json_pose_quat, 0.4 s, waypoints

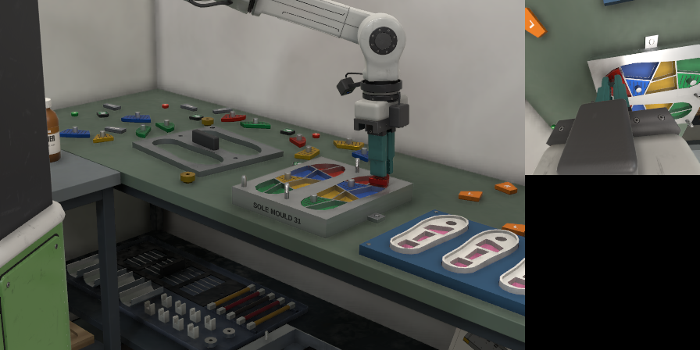R 690 -311 61, -3 -7 -100, -90 43 0, 10. Base. Camera -705 -481 531, 91 25 -33, 27 -96 1
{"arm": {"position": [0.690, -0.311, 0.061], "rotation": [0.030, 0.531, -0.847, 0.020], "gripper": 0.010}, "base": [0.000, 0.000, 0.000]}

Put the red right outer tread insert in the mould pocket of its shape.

{"arm": {"position": [0.691, -0.310, 0.055], "gripper": 0.000}}
